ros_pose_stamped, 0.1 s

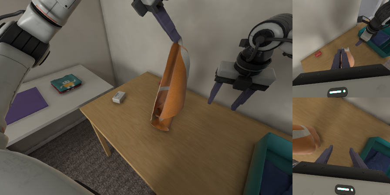R 568 -81 1028, 20 0 -98, 2 -100 0, 71. L 576 139 1236, 47 -48 -74, -72 -70 0, 4. Base. Head 26 41. Camera 146 37 1345, 68 33 -66, 44 -90 0
right_pose: {position: {x: 0.5679, y: -0.0815, z: 1.0280}, orientation: {x: 0.995, y: 0.011, z: 0.100, w: 0.000}}
right_gripper: {position: 0.0708}
left_pose: {position: {x: 0.5755, y: 0.1389, z: 1.2358}, orientation: {x: 0.860, y: -0.363, z: 0.330, w: 0.139}}
left_gripper: {position: 0.0045}
base: {forward: 0.0000, left: 0.0000, turn_left: 0.000}
head: {pan: 0.451, tilt: 0.720}

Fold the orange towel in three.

right_pose: {position: {x: 0.5678, y: -0.0813, z: 1.0285}, orientation: {x: 0.995, y: 0.011, z: 0.101, w: 0.000}}
left_pose: {position: {x: 0.5611, y: 0.1275, z: 1.2654}, orientation: {x: 0.837, y: -0.408, z: 0.327, w: 0.161}}
left_gripper: {position: 0.0041}
head: {pan: 0.449, tilt: 0.720}
